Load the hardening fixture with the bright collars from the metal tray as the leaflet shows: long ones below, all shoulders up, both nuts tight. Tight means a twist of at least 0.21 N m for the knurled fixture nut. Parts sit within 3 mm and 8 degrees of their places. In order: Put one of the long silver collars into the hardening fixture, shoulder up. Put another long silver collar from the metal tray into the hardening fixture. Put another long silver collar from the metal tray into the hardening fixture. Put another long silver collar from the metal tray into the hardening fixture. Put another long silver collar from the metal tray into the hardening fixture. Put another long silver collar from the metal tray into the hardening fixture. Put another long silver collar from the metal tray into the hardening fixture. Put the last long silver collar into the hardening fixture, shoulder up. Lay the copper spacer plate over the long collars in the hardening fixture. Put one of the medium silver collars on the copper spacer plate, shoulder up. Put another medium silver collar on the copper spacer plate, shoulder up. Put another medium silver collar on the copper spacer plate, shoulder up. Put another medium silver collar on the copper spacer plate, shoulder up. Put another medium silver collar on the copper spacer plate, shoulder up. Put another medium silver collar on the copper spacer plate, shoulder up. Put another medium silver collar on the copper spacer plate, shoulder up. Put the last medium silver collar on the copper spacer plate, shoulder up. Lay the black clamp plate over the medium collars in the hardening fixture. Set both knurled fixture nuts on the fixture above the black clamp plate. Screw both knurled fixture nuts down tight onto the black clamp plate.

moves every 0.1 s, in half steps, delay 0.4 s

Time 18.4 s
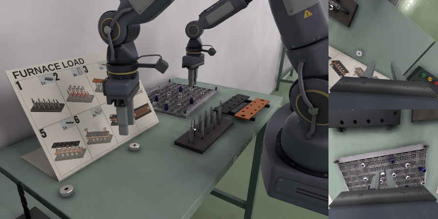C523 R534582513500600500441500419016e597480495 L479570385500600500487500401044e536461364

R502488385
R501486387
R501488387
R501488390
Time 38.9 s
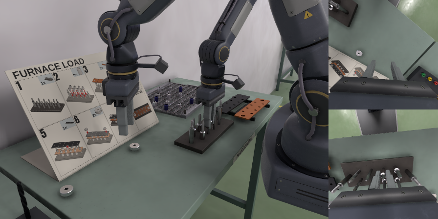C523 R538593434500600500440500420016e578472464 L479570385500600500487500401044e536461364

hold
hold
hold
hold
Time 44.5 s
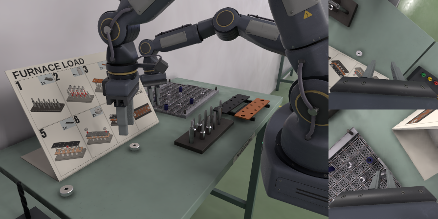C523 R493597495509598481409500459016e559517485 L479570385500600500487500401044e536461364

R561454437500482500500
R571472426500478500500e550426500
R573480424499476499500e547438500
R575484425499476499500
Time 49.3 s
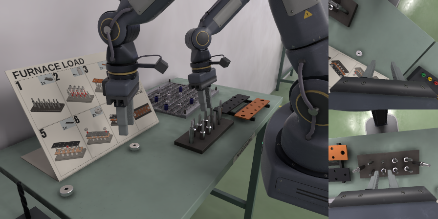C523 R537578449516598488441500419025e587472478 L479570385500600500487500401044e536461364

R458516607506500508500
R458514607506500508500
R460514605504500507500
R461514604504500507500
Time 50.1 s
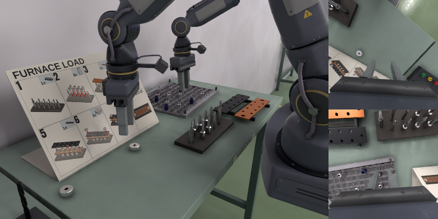C523 R521579489508600494441499419025e585482489 L479570385500600500487500401044e536461364

R473546568504500507500
R484546540
R493532516
R499518501
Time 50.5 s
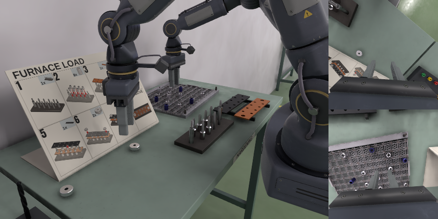C523 R512582512503600498441500419025e580492494 L479570385500600500487500401044e536461364

R501510499
hold
hold
hold
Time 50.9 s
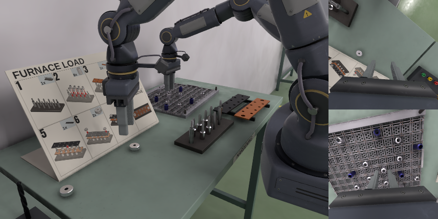C523 R508591522500600499441499419025e576502497 L479570385500600500487500401044e536461364

hold
hold
hold
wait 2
R500510497
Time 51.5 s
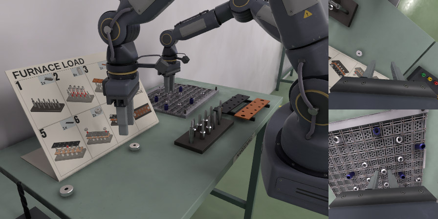C523 R508592522500600499441500419025e576502497 L479570385500600500487500401044e536461364

R499524496
R500530497e493526507
R500528500501500501475
R500518500
R500506497
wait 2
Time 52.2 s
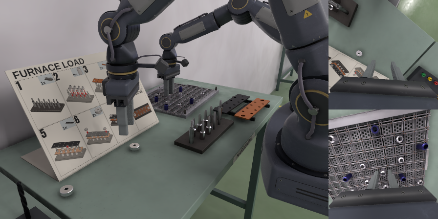C523 R508597521500600499441500419025e575506498 L479570385500600500487500401044e536461364

hold
hold
hold
R503474500
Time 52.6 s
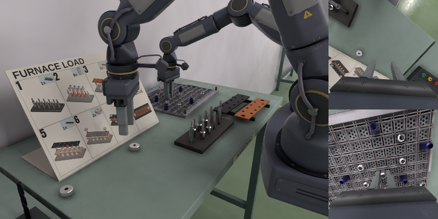C523 R507599521500600500441500419016e575506498 L479570385500600500487500401044e536461364

R504446496
R509422479
R522414457
R535432431
R543458409
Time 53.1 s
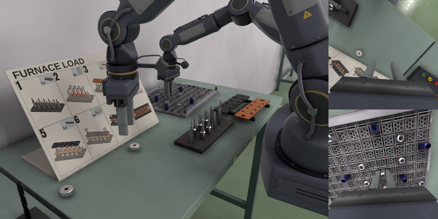C523 R508596521500600500441500419016e575505498 L479570385500600500487500401044e536461364

R547478399
R549484400
R550486399499500499500e528454474
R550486396e525458474
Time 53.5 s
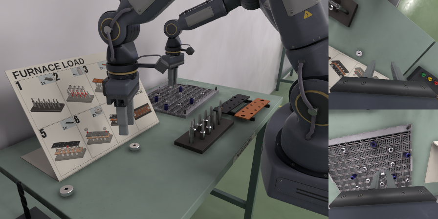C523 R513581510499600500441500419016e582491495 L479570385500600500487500401044e536461364

R550486396e523462470
R549486397
R550488399
R549486397
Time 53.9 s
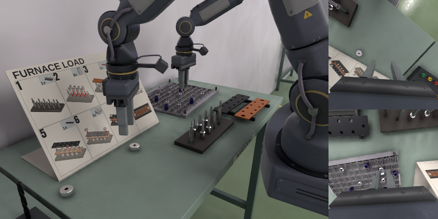C523 R524578486500600500441500419016e590476487 L479570385500600500487500401044e536461364

R550486399
R549488400
R546500406
R539510421
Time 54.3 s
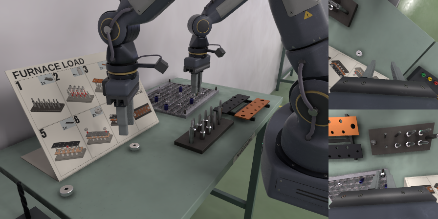C523 R533575468500600500441500419016e594470481 L479570385500600500487500401044e536461364

R527518449
R515520476
R504516493
R501510499
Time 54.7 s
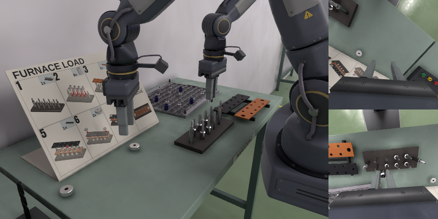C523 R542574447500600500441500419016e596465473 L479570385500600500487500401044e536461364

hold
hold
hold
hold
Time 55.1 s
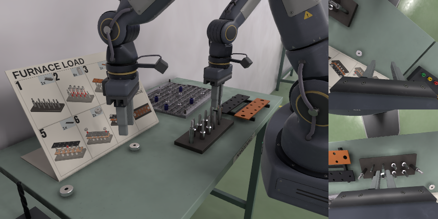C523 R545578442500600500441500419016e593465470 L479570385500600500487500401044e536461364

hold
R501500501
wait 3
R503510500
R503520500
R501528501
R500534500
R503550500e459524502
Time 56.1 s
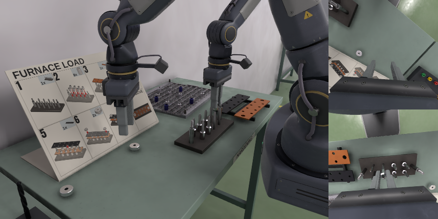C523 R544579443500600500441500419016e592465470 L479570385500600500487500401044e536461364

R503562500
R503554500500500500500
R503538500500500500510
R503520500500500500509
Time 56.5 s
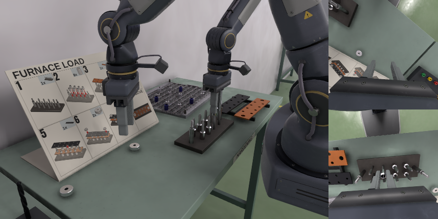C523 R544585443500600500441500419016e589467470 L479570385500600500487500401044e536461364

hold
R501500501
hold
hold
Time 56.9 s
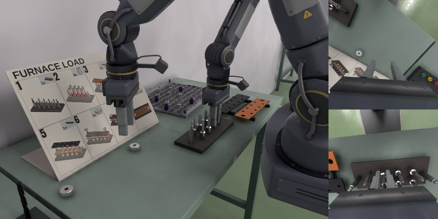C523 R544596443500600500441500419016e580472469 L479570385500600500487500401044e536461364

hold
hold
hold
R501474499
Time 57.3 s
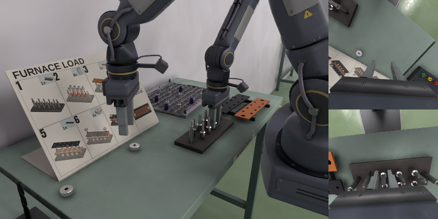C523 R544597443500600500441500419025e579473469 L479570385500600500487500401044e536461364

R501446499
R503418500
R499404507
R477418530501500501500
R454444556503500503500
R438476576504500504500
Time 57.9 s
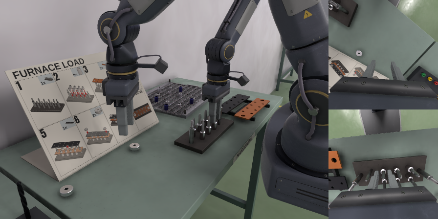C523 R544589443500600500441500419025e583470470 L479570385500600500487500401044e536461364

R432500585504500504500
R430510588504500507500e472534532
R431510586504500507500e471536533
R432508585504500507500
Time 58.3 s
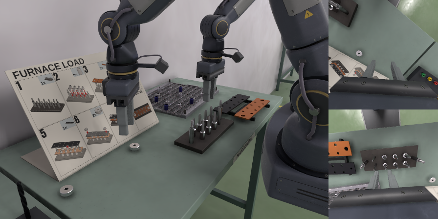C523 R538574451499600501441500419025e594465473 L479570385500600500487500401044e536461364

R430508588504500507500
R430510588504500507500
R430508585506500506500
R432508585506500506500
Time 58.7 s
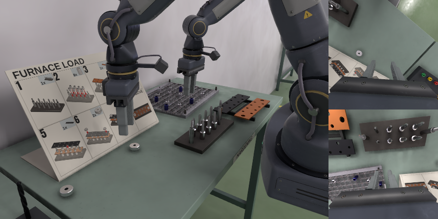C523 R521577472494600504441500419025e588473480 L479570385500600500487500401044e536461364

R432508585506500508500
R430510588506500508500
R430508585504500507500
R430510585504500507500
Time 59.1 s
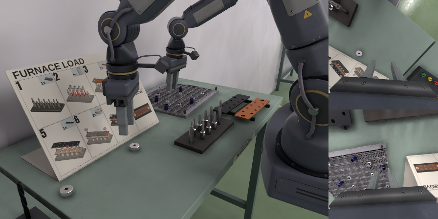C523 R507578488491599507441500419025e582480484 L479570385500600500487500401044e536461364

R432514582504500507500
R441530570506500506500
R456544555504500504500
R475542532
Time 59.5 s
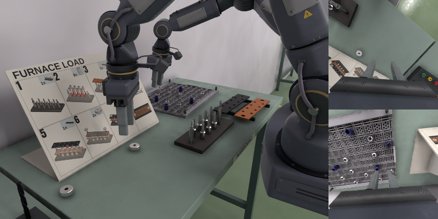C523 R493581506487599509441500419025e574492488 L479570385500600500487500401044e536461364

R490530513
R497516500
R500508497
R501502499
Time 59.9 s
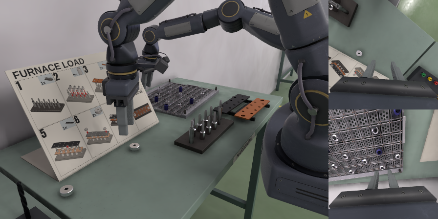C523 R481589521484598512441500419025e563513488 L479570385500600500487500401044e536461364

R501500499501500501500
hold
hold
hold
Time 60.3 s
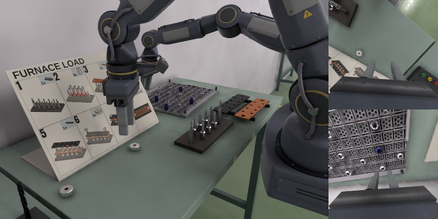C523 R480591521484598512441500419025e562515488 L479570385500600500487500401044e536461364

hold
R504498499
hold
R504498499
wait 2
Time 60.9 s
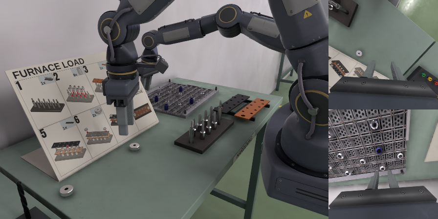C523 R480591521483598513441500419025e562515488 L479570385500600500487500401044e536461364

hold
R501512499
R503526500499500501500
R503534500
R503530500
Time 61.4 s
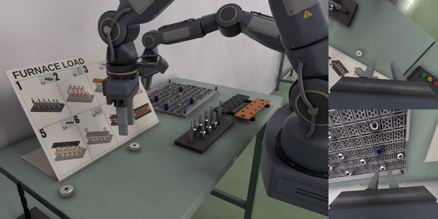C523 R480591521483598513441500419025e562514488 L479570385500600500487500401044e536461364

R504518499
hold
hold
R501498499500500500475
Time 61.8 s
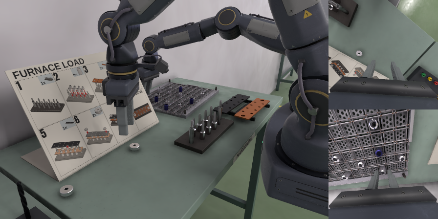C523 R480598521483598512441500419025e562518489 L479570385500600500487500401044e536461364

R501500499
hold
hold
hold
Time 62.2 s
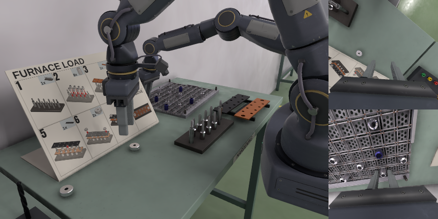C523 R481598521483598512441500419025e562518489 L479570385500600500487500401044e536461364

hold
hold
hold
R503472500
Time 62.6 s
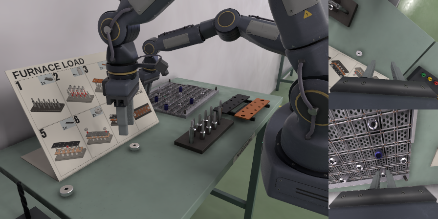C523 R480599521483598512441500419016e562518489 L479570385500600500487500401044e536461364

R506444497e510474504
R518418481
R536414465
R555432445
R573458426
R582478418
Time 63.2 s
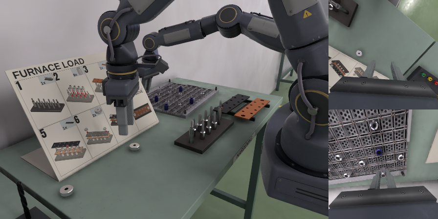C523 R481591520483598512441500419016e563515489 L479570385500600500487500401044e536461364

R582484418
R583488416
R580488416e548444479
R583488416
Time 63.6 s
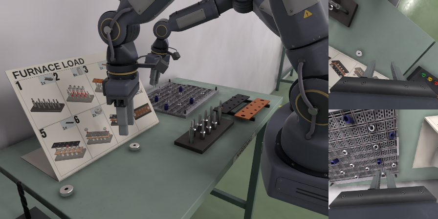C523 R493579508482598512441500419016e574494489 L479570385500600500487500401044e536461364

R583488416
R580486419
R579488418
R582486415
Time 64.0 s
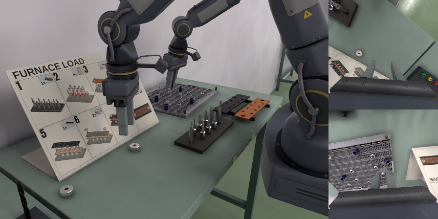C523 R512577488482598512441500419016e588475483 L479570385500600500487500401044e536461364

R582488418
R575498425
R564510434
R543518455
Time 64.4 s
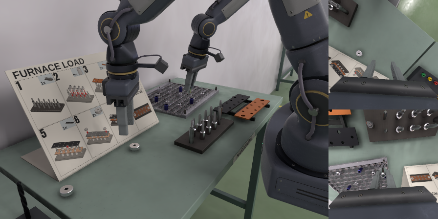C523 R527574473483598512441500419016e595467477 L479570385500600500487500401044e536461364

R521522478
R510518493
R503510497
hold
